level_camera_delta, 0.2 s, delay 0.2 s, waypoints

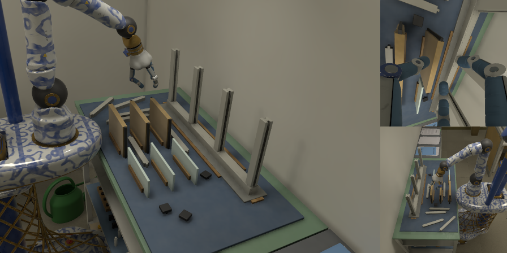R -113 579 1285, 33 92 23, 91 -37 18, 52, tips 0 -34 147, 29 17 146, -29 17 147. Base. Camera 818, 5 51 86, 100 -9 0

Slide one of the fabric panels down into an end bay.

R489527454485486509499t500500500i500500500m500500501 B500500500
